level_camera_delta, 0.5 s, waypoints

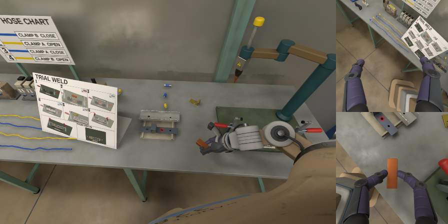R 158 615 330, -34 87 36, 72 0 69, 18, tips 0 -17 146, 0 17 146. L -539 206 -9, -32 73 60, 76 -17 63, 126, tips 0 75 146, 0 -74 147. Base. Head -28 50. Camera 1558, 0 77 64, 100 0 0

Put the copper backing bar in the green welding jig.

R500498501500499500485t500518492i500473487 L499500501 B498499502 E504499
